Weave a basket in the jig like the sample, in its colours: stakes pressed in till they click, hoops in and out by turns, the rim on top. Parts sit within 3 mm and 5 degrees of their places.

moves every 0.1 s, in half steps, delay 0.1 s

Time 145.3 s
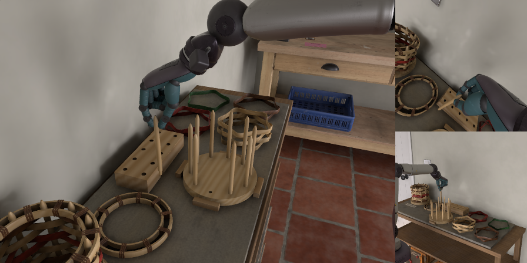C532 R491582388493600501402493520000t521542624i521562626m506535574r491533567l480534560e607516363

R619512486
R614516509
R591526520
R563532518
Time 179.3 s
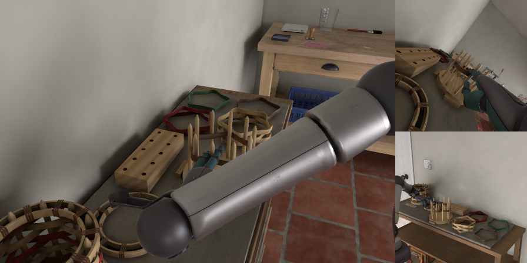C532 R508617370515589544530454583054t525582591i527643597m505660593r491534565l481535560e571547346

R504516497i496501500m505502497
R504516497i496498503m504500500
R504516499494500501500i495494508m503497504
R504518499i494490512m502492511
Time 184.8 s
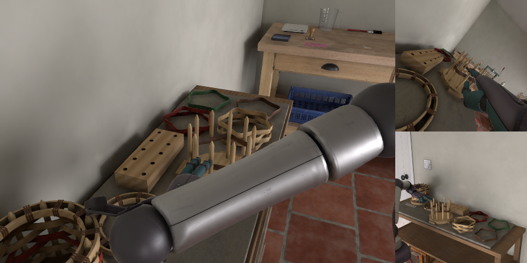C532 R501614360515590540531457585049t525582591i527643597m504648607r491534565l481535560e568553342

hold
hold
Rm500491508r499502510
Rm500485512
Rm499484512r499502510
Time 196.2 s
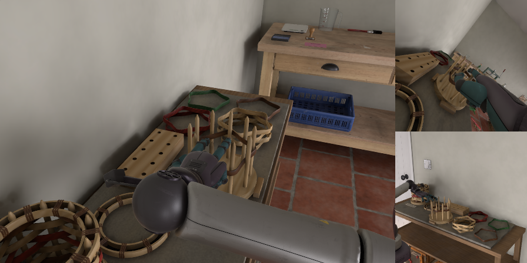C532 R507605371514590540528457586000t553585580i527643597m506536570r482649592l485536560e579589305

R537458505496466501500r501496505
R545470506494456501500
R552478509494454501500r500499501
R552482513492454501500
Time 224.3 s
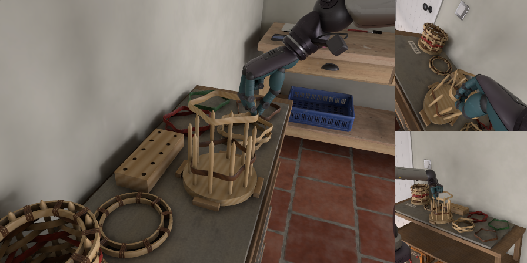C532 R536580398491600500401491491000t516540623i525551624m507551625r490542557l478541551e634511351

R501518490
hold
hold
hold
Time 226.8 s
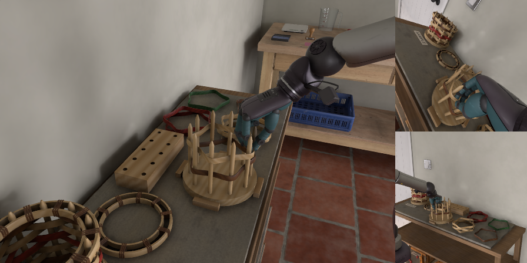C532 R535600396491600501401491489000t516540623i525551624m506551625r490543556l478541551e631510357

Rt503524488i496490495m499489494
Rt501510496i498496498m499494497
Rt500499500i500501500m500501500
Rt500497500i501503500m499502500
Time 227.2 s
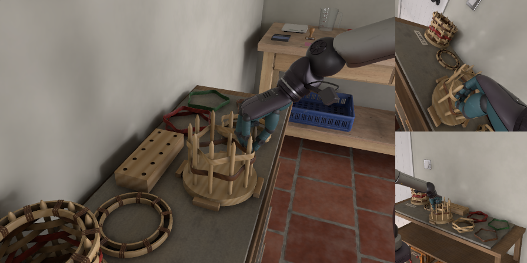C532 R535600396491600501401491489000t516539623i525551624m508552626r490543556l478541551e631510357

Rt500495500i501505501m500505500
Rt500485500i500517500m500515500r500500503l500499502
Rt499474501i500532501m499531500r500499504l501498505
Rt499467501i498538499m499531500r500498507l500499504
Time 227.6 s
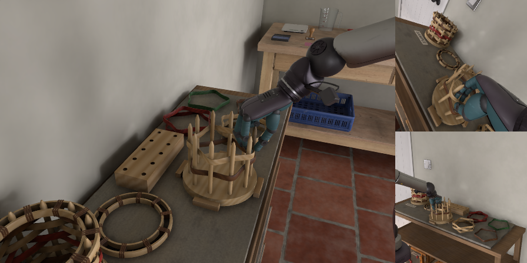C532 R535600396491600501401491489020t516528624i526563625m507563626r490543557l478541552e631510357

Rt500468500i499538498m499532500
Rt500479499i499523498m500521500r500500504l500500502
Ri499509499m500516499r500500503
Rt500493499r500500504l501500502
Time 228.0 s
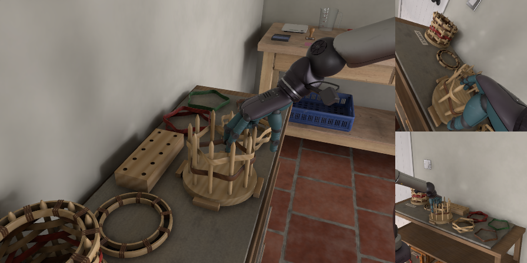C532 R535600396491600501401491489093t515494624i525605624m506599627r490541563l478540556e631510357

Rr500500504
Rr500499504l500500502
Rt500504501i500496501m500497500r500499502l500499502
R500484500t500514502i500484502m500488500r500499500
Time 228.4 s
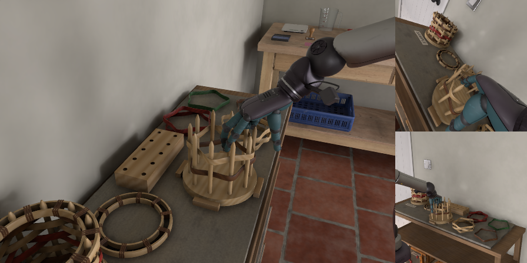C532 R535600396491600501401491489096t515488623i524605624m506606625r490540567l478540559e631510357

R502466500t500515501i500485501r500500499e523498505
R502444500i500489500m500489500l501500500e523500489
R502430502i500491499m500488500e511506460
R509430519500506500500i500489500m500488500
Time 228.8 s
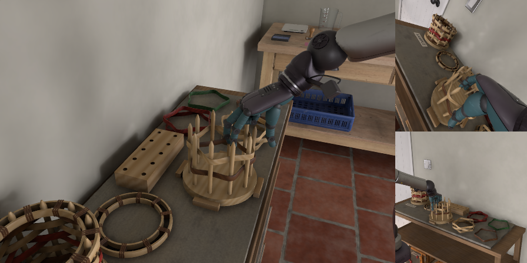C532 R535596395491600501401491489075t515502626i523589626m506594626r490540567l478539560e634510357

R515436540500512500500t499502498i500488500m500488500
R525456567498524498500t499510500i500488500m500488500
R532478587497536494500t500512500i500488500m500488500
R535498600497544494500t500511500i500495500m500488500
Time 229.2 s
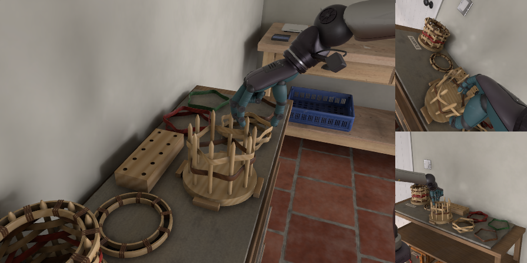C532 R538584403491600501400491498050t515510625i524573625m506576626r490540567l479539560e632512349

R536512604497546492500t500510500i500495500m500494500
R536528606497546494500t500511500m500496500
R536540604497544494500t500502499m500497499
R535552600497544494500t501514497i499491498m500491497r500501498l500500498e455502528
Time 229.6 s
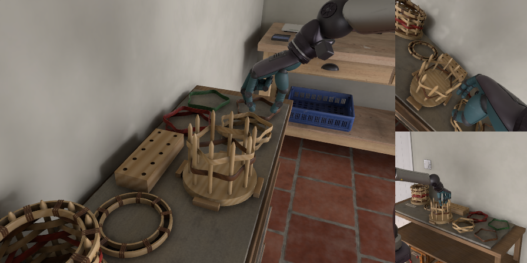C532 R543586418495600501402495521031t515522625i524567626m506568626r490540567l479539560e629511351

R535560598497544494500t500504499i500498499m500498499r500500499l500500499e427510516
R530574587499538494500t501516496i499493498m500494498r500500498l500500499e413516512
R523588566499528496500t500498501i501503501m500503501r500500501l500500501e418518521
R516594542i501504501m500504501e433516527
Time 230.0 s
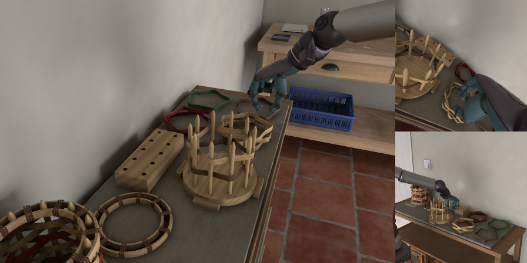C532 R549598436499600500412500547012t516534622i523561624m506561623r490540565l479539558e615513357

R511590521m500505502
R507572509
R504542501
Rt500499501
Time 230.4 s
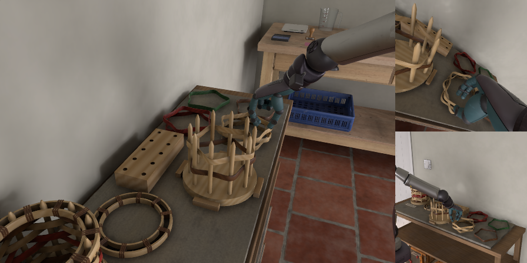C532 R551613440500600500414500551023t515528624i524566625m506566625r490540566l478539559e608515361

hold
hold
hold
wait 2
R502508498t500506500i500496500m500495500
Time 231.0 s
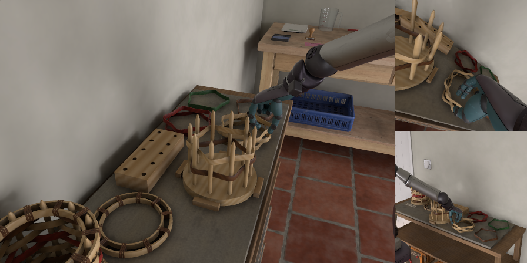C532 R551614440500600500414500551024t515527625i524566625m506566625r490540566l478539559e608515361

R501516496
R501522496t500506500i500496500m500495500
R502522498t500506500i500496500m500494500
R502518500t500505500i500496500m500495500
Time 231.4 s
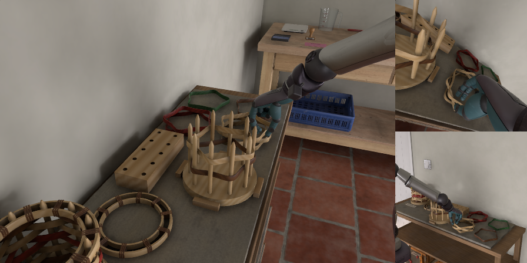C532 R551616439500600500414500551013t515533625i524562625m506561626r490540566l478539559e607515362

R502512502t500505500i500495500m500494500
Rt500506500i500495500m500494500
Rt500506500i500495500m500494500
Rt500502499i500495500m500499499
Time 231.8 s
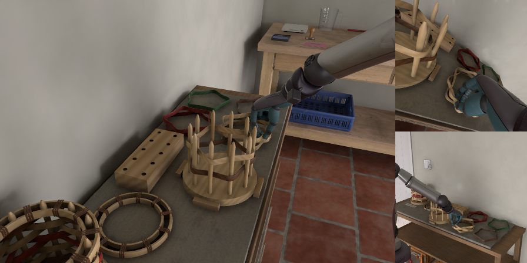C532 R550619439500600500414500551000t515539625i524555625m506554626r490540566l478539559e606516363

R502502500t500503499i499497500m500498499
R502502500t501518493i498493497m499491495r500500498l501500499
Rt504533484i496487493m498484491r500500497l501500497
Rt506542475i495482490m498480487
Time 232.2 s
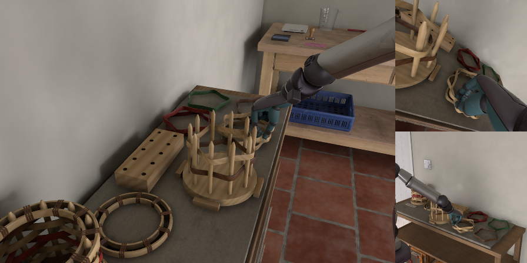C532 R550619439500600500414500551000t515540625i524553625m506553626r490540565l479539559e606516363

R502494500r500500497l501500497
R502470500t505540476i495482491r500500497
R502438498m497480488l500500498e529490476
R501402496r500500497l500500498e546486466
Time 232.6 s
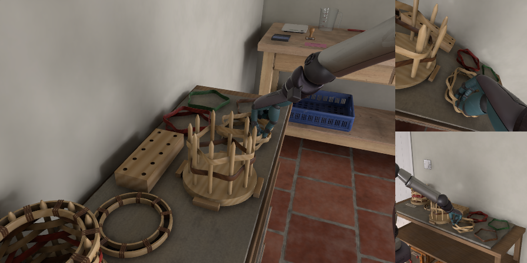C532 R550616439500600500414500551000t516541624i526553625m506553625r490540562l479539555e607516363

R499378494e555486460
R499364492r500501497l500501498e558488462
R499366490500498498500e550492467
R496392482498488500500e547490486
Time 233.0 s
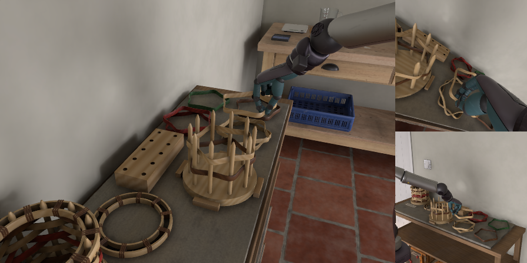C532 R550596438500600500414500551000t516542624i525553625m507553626r490540558l479540553e615513356

R493426475498474502500m497479487r500501498l500501499
R488458467498462502500
R485476464501456504500
R485486462501452504500r499501499l500501499
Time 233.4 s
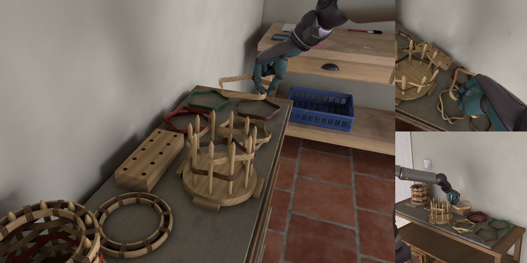C532 R548583433499600499407499537000t515542624i525553625m506553626r490541557l478541552e624511356

R485488462501452504500
R485490460499452504500
R485492460499452504500
R482492458499452504500
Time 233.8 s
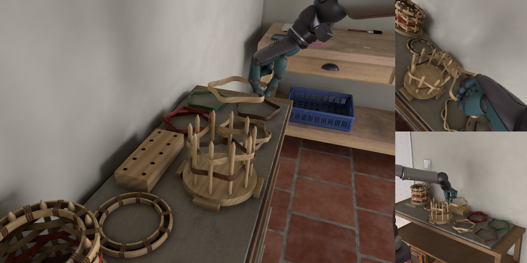C532 R545582427497600499400497509000t515542624i525553625m506553626r490542556l478542551e629510362

R483490460499452504500
R483490460499452504500
R485492460499450504500
R485492460499450504500
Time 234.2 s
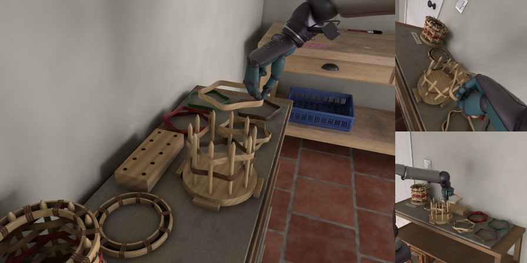C532 R541580419495600498403495477000t515542624i525553625m506553625r489542556l478542551e623511362

R485492460499452504500e458510500
R485492462499452504500e456512500
R485492466499452504500e456512502
R490494473499452504500e455514508
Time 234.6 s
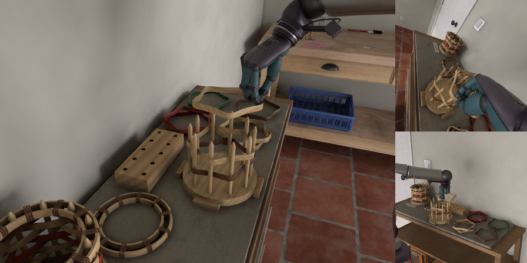C532 R538579413494600496412493453000t515542624i525553625m506553625r489542556l478542551e617512363

R493502477499454504500e455514510
R493520477500468502500
R491536475
R493532481
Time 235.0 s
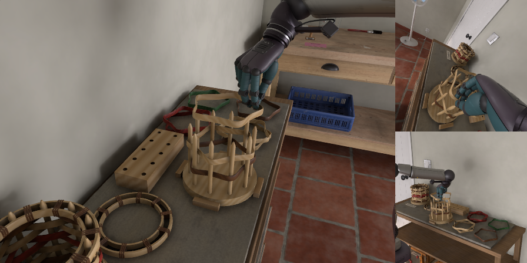C532 R536581408494600495426492433000t515542624i525553625m506553625r489542556l478542551e610514364

hold
hold
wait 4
Ri494481490r500501500
hold
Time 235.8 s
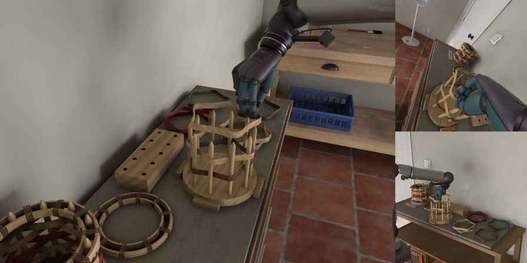C532 R535584406494600495427492433000t515542624i525553625m506553625r489542556l478542551e609515363

hold
R502504500502502500500
R500508498506504497500
R500512498
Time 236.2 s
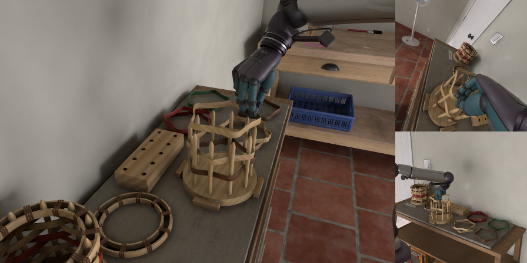C532 R535584406494600495426492433000t515542624i524553625m506553625r490543556l478542551e609515363

R502516498504502497500
R502520500
R504520499
R502520502
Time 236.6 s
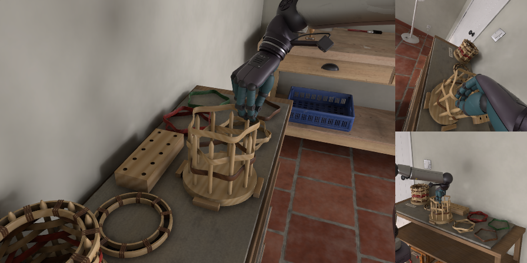C532 R535587406495600497425495434000t515542624i524553625m506553625r490543556l478542551e609515363

R502520502
R502524502
R504528499
R504534499
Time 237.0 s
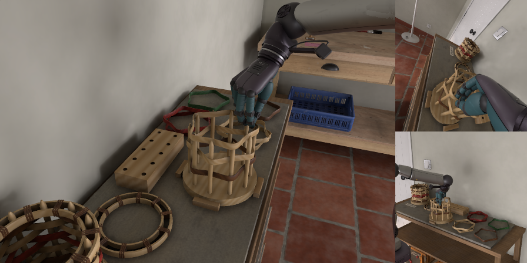C532 R535591406496600497425495434000t515542624i524553625m506553625r490543556l478542551e607515363

R502534500e481508496
R502524502
hold
hold
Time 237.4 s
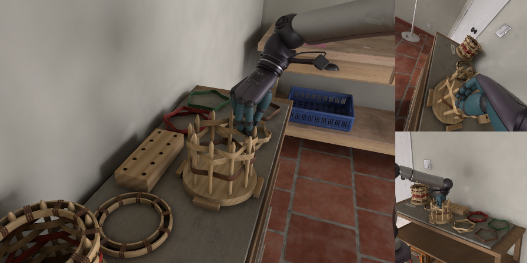C532 R535596406496600497425495434000t515542624i524553625m506553625r490543556l478542551e605516363

hold
hold
Rt499503497i501508500m501508499
Rt495477501i500508500
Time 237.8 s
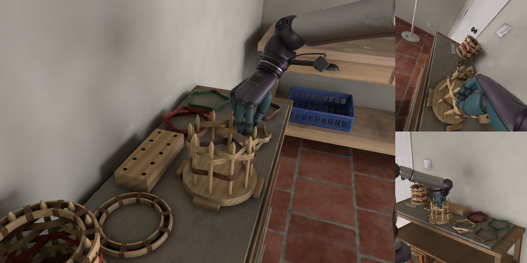C532 R535597406495600497425495434000t515542624i524553625m506553625r490543556l478542551e605516363

Rt492462502i499508501m502512503
Rt492460501i499508500m502517505
Rt494470497i499509499m500517504
R502500500t496475494i499510500m498518503
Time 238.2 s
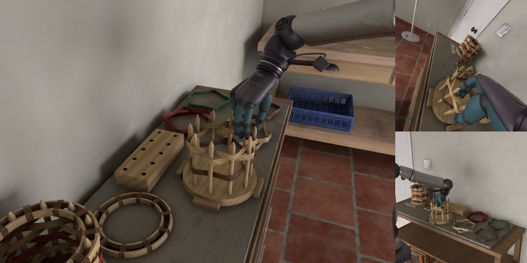C532 R535597406495600497425495434048t507505626i523564625m509570629r490543556l478542551e605516363

Rt497482495i499513501m497518502
Ri498511501m497518501
Rm498516498
Rm499514497
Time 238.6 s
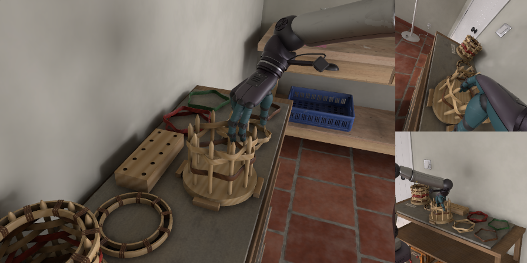C532 R535597406495600497425495434087t504484620i522578625m505593631r490543556l478542551e605516363

Rm499513497
Rm499514496
Rm500513495
Rm500509496
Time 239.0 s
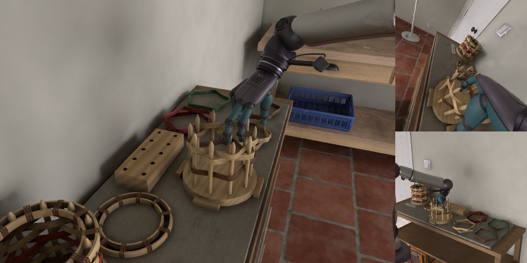C532 R535597406495600497425495434096t504483620i521580625m504611627r490543556l478542551e605516362

R500488500500498500500
R494472499m500502499
R479466497502490498500
R459474491501480496500
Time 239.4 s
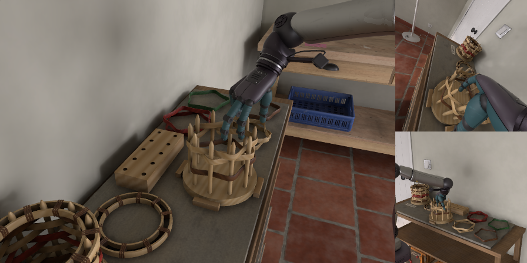C532 R534594406496600498426495433096t504483620i521580625m504618623r490543556l478542551e605516363

R443488483503474496500
R440498474501476496500
R450500470502482498500
R466500472
